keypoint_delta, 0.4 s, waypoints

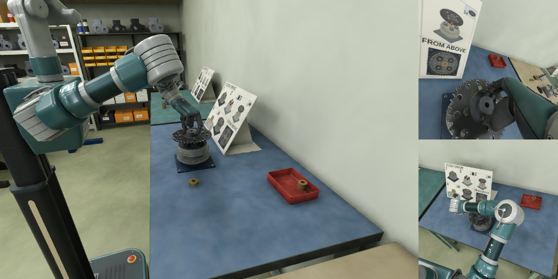R -84 332 830, 0 100 0, 90 0 -44, 34, tips 13 22 124, 24 71 125, 5 72 125, -10 43 56, -22 42 51. Base. Camera 480, -1 41 91, 100 3 0

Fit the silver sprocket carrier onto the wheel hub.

R499508499514500495488500508t506542483i497478493m501478491r500499500l501500500 B500500500
